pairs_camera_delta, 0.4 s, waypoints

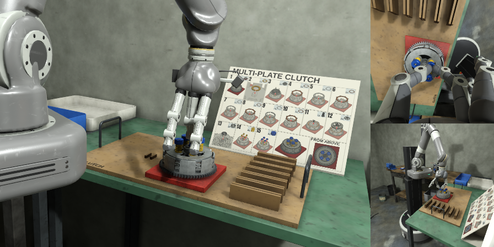R 23 26 810, -7 97 25, -31 21 -93, 0, tips 0 -13 176, 30 106 171, 0 9 178, -30 104 172. Camera 360, 7 -96 -25

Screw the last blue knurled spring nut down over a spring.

position x=-2 y=-8 z=+4 rotation rx=+2.2 ry=-25.5 rz=-6.7 grip=+8 thumb thumb_x=+0 thumb_y=-4 thumb_z=+0 index index_x=+0 index_y=+19 index_z=-14 middle middle_x=+0 middle_y=+5 middle_z=+0 ring ring_x=+0 ring_y=+20 ring_z=-14
